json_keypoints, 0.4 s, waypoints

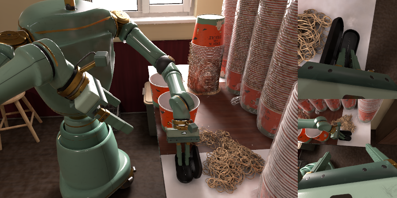R 598 -201 324, 32 59 -74, 88 -47 0, 110. L 658 14 27, 35 -37 -86, -71 -70 1, 14. Camera 947 -480 632, -58 63 -52, 75 67 -2
{"right": {"points": [559.7, -271.7, 413.1, 540.6, -170.3, 323.9, 654.8, -231.6, 324.1]}, "left": {"points": [616.0, 58.0, 130.4, 645.8, 2.3, 27.0, 670.1, 26.2, 26.7]}}

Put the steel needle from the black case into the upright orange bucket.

{"right": {"points": [559.6, -271.7, 413.1, 540.4, -170.2, 324.0, 655.0, -231.6, 324.1]}, "left": {"points": [615.3, 56.2, 120.5, 646.7, 0.6, 17.5, 670.8, 24.6, 17.5]}}
